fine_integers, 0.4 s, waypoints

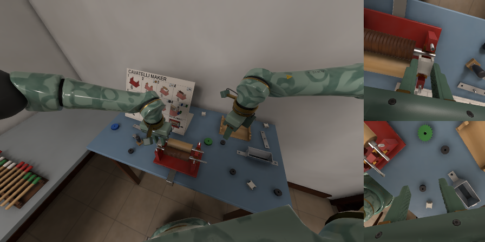R 393 -259 198, 1 2 -100, 54 -84 -1, 49. L 449 23 129, 0 -2 -100, 49 87 -1, 23. Base. Camera 146 -15 586, 66 -13 -74, -19 -98 0
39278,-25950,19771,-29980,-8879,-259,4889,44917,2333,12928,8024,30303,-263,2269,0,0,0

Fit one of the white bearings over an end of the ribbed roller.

39259,-25964,19767,-29979,-8877,-265,4889,44790,2465,12660,8035,30450,60,61,5,-5,1
